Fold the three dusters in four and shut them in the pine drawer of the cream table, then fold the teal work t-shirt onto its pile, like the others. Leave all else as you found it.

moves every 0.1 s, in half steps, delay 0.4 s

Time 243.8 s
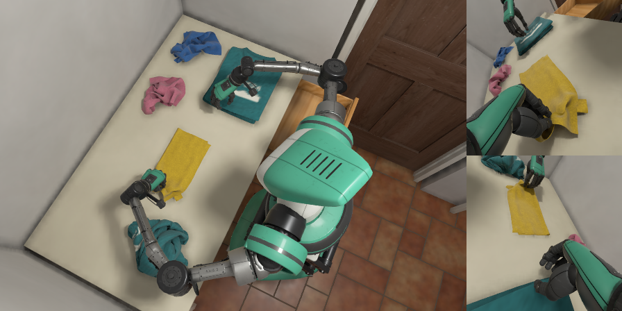C569 R494823430500600500409500459028t515525624i521568625m504568625r487569622l472571609e598778437 L429836340500600499457499410000t515463625i522451625m502453625r488454622l473451609e460773251

hold
hold
hold
Lt505462480r500499500
Lt503473488i498513494m502503497r499494501l498495501
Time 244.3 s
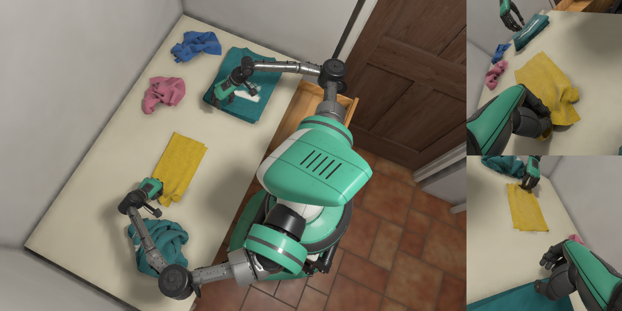C569 R494823430500600500409500459028t515525624i521568625m504568625r487569622l472571609e598778437 L426842334500600500457500410000t515463625i522450625m502453625r488454622l473451609e461776249

Lt501495497i499493500m501489500r499489501l498486501
Lt500512500i499483500m500480501r499482501l499478500
Lt500516501i499483501m501486500r500481501l501484499
Lt500515501i500486499m501488500r501488499l501493499
Lt500506500i500495499m501495500l501497499
Lt500501500
hold
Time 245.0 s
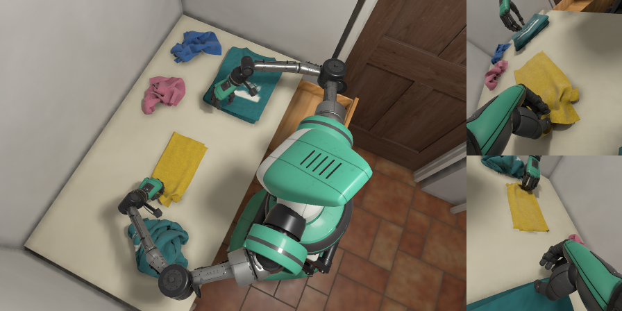C569 R494823430500600500409500459028t515525624i521568625m504568625r487569622l472571609e598778437 L426842334500600500457500410000t515460623i521446626m503446625r487445623l471441610e461776249

hold
hold
R489500492500494500500t500498500i500502500m500502500r500502500l500502500 L498496499
R476500479500488500500t500492500i500507500m500508500r500508500l500507500 L498490499
R460500467500482500500t500492500i500508500m500509500r500509500l500508500 L498482499
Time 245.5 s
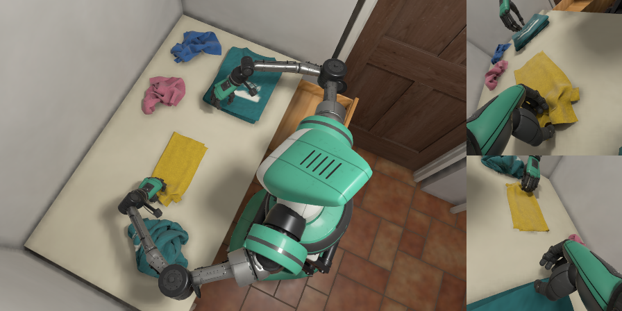C569 R494823430500600500409500459028t515525624i521568625m504568625r487569622l472571609e598778437 L426842334500600500457500410031t515476624i521430625m504431625r488430622l472428609e461775249

R450502460500476500500t500494500m500506500 L501478498
R447504453500474500500 L500474497
R449504455502474501500 L500472497
R449504455502474501500 L500470497500502500500
R450506453500474500500 L500468497e500482497
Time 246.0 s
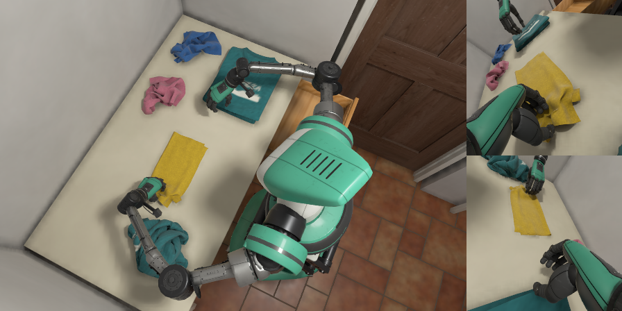C569 R490823427500600500411500454038t515520624i521573625m504574625r487574622l473576609e592784437 L426841334500600500457500410030t515476624i521430625m504431625r488430622l472428609e461775249

R453506453500474500500 L497466498
R453508453502474501500 L499464494503500500500
R453510453500476503500 L501464486508496496500
R454512451499478502500 L499460474515494494500
R456518452500480500500 L502458461519494492500
